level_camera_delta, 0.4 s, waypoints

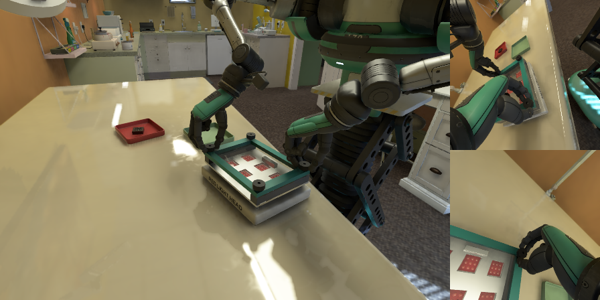R -37 285 556, 1 100 0, -94 0 -35, 18, tips 15 29 124, 24 62 125, 6 61 125, -10 41 65, -21 39 59. L 178 283 470, 0 100 1, 67 0 -74, 21, tips 15 -28 125, 23 -64 126, 6 -63 126, -10 -40 66, -21 -39 60. Base. Camera 380, 0 47 88, 100 -1 0

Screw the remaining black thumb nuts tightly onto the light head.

R498500499500596500484t502520493i498491497m499492497r500500496l501501496 L500501500500505500481t503473491i499511495m499512494r500500496l501500496 B500500500
